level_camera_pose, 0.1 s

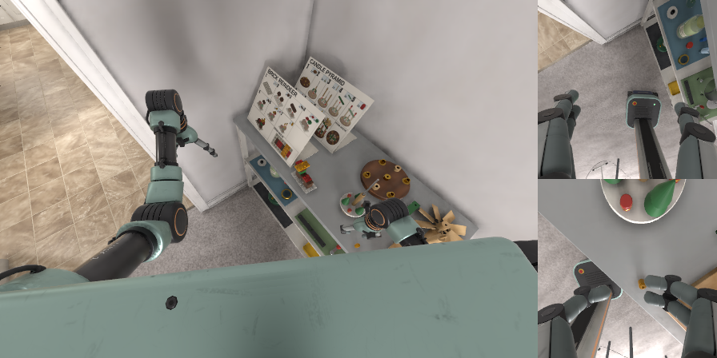R 329 741 184, 0 100 1, 100 0 -8, 41, tips 0 -30 130, 12 29 131, -12 28 131. L -281 585 434, 0 100 0, 99 0 10, 126, tips 0 75 145, 12 -74 147, -12 -74 147. Base. Camera 817, 0 87 49, 100 0 0
R582685296500600501600500492041t500500500i500500500m500500500 L430646358500600500599500510126t500500500i500500500m500500500 B500500500

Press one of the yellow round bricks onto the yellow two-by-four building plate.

R588689289500600500600500498041
